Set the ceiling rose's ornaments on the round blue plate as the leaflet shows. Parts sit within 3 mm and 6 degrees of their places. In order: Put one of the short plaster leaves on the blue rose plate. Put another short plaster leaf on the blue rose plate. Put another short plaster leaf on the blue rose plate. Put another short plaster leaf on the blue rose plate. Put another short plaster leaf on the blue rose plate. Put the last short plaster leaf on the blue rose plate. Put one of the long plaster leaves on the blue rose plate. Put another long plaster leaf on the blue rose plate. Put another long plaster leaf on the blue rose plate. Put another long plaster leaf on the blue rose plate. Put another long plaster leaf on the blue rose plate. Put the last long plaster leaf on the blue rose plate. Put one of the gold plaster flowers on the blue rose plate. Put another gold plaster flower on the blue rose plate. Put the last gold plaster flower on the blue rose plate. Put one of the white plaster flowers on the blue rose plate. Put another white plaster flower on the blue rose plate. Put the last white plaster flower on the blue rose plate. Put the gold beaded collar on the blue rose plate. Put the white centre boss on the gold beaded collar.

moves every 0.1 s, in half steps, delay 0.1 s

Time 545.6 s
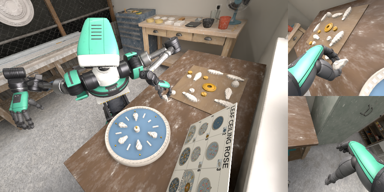C543 R354617350499600503512503401096t515488623i521606624m504607626r488607621l472604602e303618423 L515649406501600499405501468026t514472624i523433625m506431625r490457556l478458551e540591465

L413500493501536502500e476458454
L428500483502538503500
L446500476502538503500
L457500471501538502500
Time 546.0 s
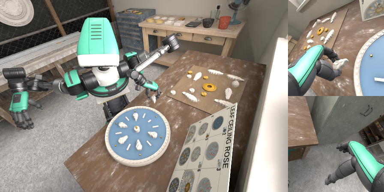C543 R354617350499600503512503401096t515488623i521606624m504607626r488607621l472604602e303618423 L499649403501600500400501494026t514472624i523433625m506431625r490457556l478458551e536584455

L468500466499538503500
L477500465499538503500
L484500462500538500500
L488500460500538500500
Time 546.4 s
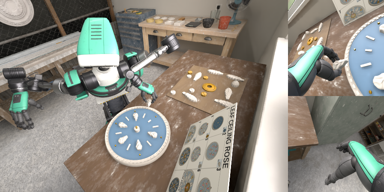C543 R354617350499600503512503401096t515488623i521606624m504607626r488607621l472604602e303618423 L494649397500600500402500519025t514472624i523433625m506431625r490457556l478458551e535583452

L493500457498538501500e501504502
L497498456498538501500
L501498456498538501500
L503500455498536501500
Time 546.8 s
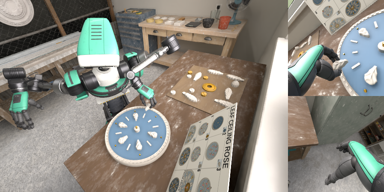C543 R354617350499600503512503401096t515488623i521606624m504607626r488607621l472604602e303618423 L493649387500600500411500546025t514472624i523434625m506431625r490457556l478458551e535584451

L505504453500536500500
L506506452500538500500
L508514454498538501500
L507522457498534501500e509516503
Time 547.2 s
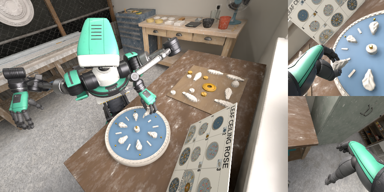C543 R354617350499600503512503401096t515488623i521606624m504607626r488607621l472604602e303618423 L494650377500600501427500569025t514472624i523434625m506431625r490457556l478458551e537588452

L504526471498524501500
L502524482498514501500
hold
L502506499t500482494i500506498m500512495
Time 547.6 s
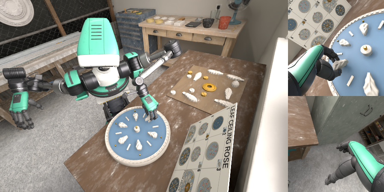C543 R354617350499600503512503401096t515488623i521606624m504607626r488607621l472604602e303618423 L495656371500600500439499579025t514472624i523434625m506431625r490457556l478458551e539591451

Lt500483495m500512496
hold
L498498501t501482495i499505499
Le509518499
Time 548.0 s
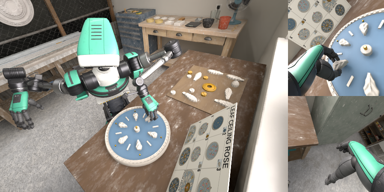C543 R354617350499600503512503401096t515488623i521606624m504607626r488607621l472604602e303618423 L495656371500600500439500579025t514473624i524434625m506431625r490457556l478458551e539592451

Le514540493
Le518554490
Le516554492
Re500502500 Le512548492
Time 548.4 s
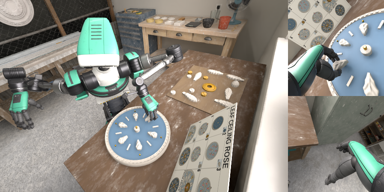C543 R354617350499600503512503401096t515488623i521606624m504607626r488607621l472604602e303618423 L495656371500600500439500579026t514473624i523433625m506431625r490457556l478458551e541599450

Le508548490
Le510550493
Le507550493
hold
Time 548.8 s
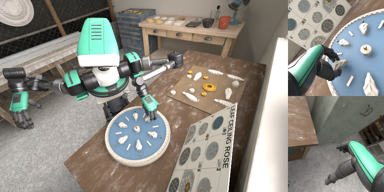C543 R354617350499600503512503401096t515488623i521606624m504607626r488607621l472604602e303618423 L495656371500600500439500579026t514473624i523433625m506431625r490457556l478458551e544609448

hold
hold
L499512498500490500500
L501522497500482500500
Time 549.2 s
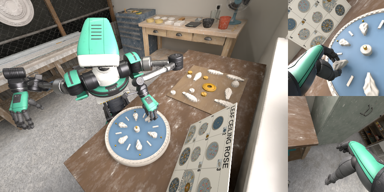C543 R354617350499600503512503401096t515488623i521606624m504607626r488607621l472604602e303618423 L495656371500600500438500579026t514473624i523433625m506431625r490457556l478458551e544613448

L501524497500486500500
L499518498
L500514500
L501510502
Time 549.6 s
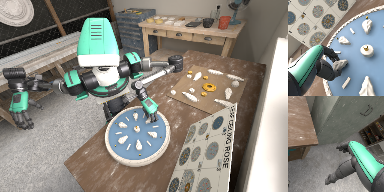C543 R354617350499600503512503401096t515488623i521606624m504607626r488607621l472604602e303618423 L495661371500600500432500573026t514473624i523433625m506431625r490457556l478458551e543614445

hold
hold
hold
Lt501491498i500503499m500506498
Lt500501500i500501500m500501500
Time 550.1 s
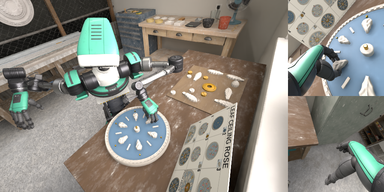C543 R354617350499600503512503401096t515488623i521606624m504607626r488607621l472604602e303618423 L495662371500600500432500574026t514473624i523433625m506431625r490457556l478458551e543615445

Li500499500m500499500
Lt500501500i500498500m500498500
Lt500501500i500497500m500498500
Lt500502500i500497500m500497500
Lt500503500i500497500m500497500
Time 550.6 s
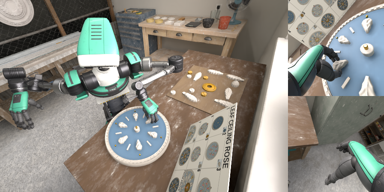C543 R354617350499600503512503401096t515488623i521606624m504607626r488607621l472604602e303618423 L495662371500600500432500574030t514475624i524431625m506429625r490457556l478458551e543615445

Lt500504500m500499500r500501502l500501501
Li500498500r500501504l501502503
Lt501502500l501502506
L500490500r500501506l500501504
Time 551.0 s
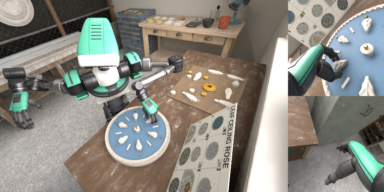C543 R354617350499600503512503401096t515488623i521606624m504607626r488607621l472604602e303618423 L495662371500600500432500574037t514479624i524428625m506427625r490458558l478459552e543615445

L500474500r500500504l500500502
L511458502500494500500t500505500i500494500m500494500r500499503l500500502
L533444507498486501500t500507500i500492500m500493500r500500502
L561448512497476502500
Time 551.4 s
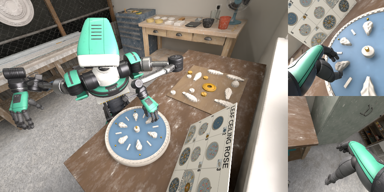C543 R354617350499600503512503401096t515488623i521606624m504607626r488607621l472604602e303618423 L497655371500600500430500571043t515482624i524424625m506424625r490458563l478460557e544612447

L583468516497468502500l501500501
L594486518497464502500r500501501
L597496519497462502500l501500501
L596498517495462503500r500501501
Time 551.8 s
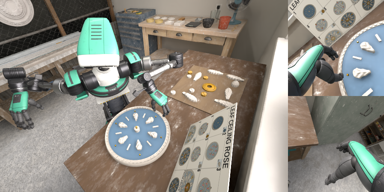C543 R354617350499600503512503401096t515488623i521606624m504607626r488607621l472604602e303618423 L512649374498600497417500556052t515486624i524420625m506420625r490459565l479460558e545613455

L596500517494462502500r500500501l500501501e502506542
L595500520496462501500e502502542
L595500520496462501500
L594500518496462501500
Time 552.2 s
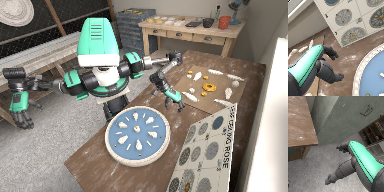C543 R354617350499600503512503401096t515488623i521606624m504607626r488607621l472604602e303618423 L535649378497600492404500527052t515487624i524420625m506420625r490460566l478461560e546615467

L594500518494462499500
L596498517494462499500
L594498518494462499500
L594500518494462499500
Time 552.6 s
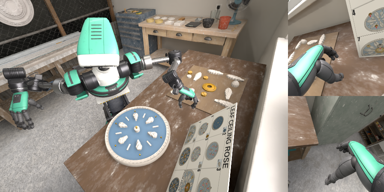C543 R354617350499600503512503401096t515488623i521606624m504607626r488607621l472604602e303618423 L554649382499599488400499502052t515487624i524420625m506420625r490460566l478461560e546616470

L593502517496462498500
L593500517495462496500e501496497
L593498517495462496500e501494490
L594498518495462496500e500494483
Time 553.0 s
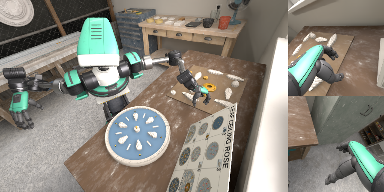C543 R354617350499600503512503401096t515488623i521606624m504607626r488607621l472604602e303618423 L574649385503599485403499474052t515487624i524420625m506420625r490460566l478461560e546617470

L593500517495462496500
L593500517495462496500
L593502517495462496500
L592502515495464496500
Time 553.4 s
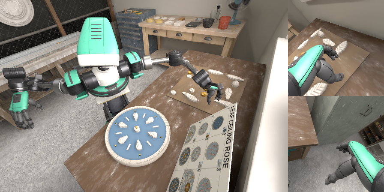C543 R354617350499600502512503401096t515488623i521606624m504607626r488607621l472604602e303618423 L597649390510598483417499445052t515487624i524420625m506420625r490460566l478461560e546616464

L592504515497464495500
L582512515497466495500
L567524510497472495500
L545530506498480494500
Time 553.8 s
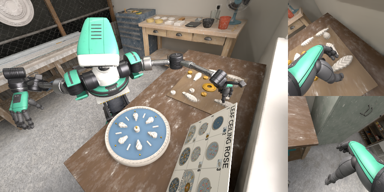C543 R354617350499600502512503401096t515488623i521606624m504607626r488607621l472604602e303618423 L615650393516597483431499427052t515487624i524420625m506420625r490460566l478461560e546616455

L524530503499490496500
L510522501
hold
hold
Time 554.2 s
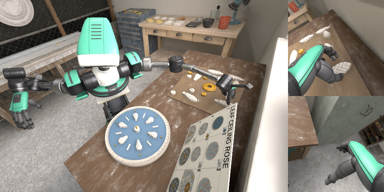C543 R354617350499600503512503401096t515488623i521606624m504607626r488607621l472604602e303618423 L622656395519597484439499421052t515487624i524420625m506420625r490460566l478461560e545618450

hold
hold
hold
L500512500500498500500
L500524500
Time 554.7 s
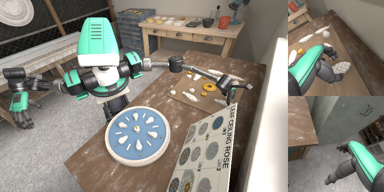C543 R354617350499600503512503401096t515488623i521606624m504607626r488607621l472604602e303618423 L622657394520597484439500421052t515487624i524420625m506420625r490460566l478461560e545619449

L499530498
L500528500e501502502
L500520500
L500512500500498500500
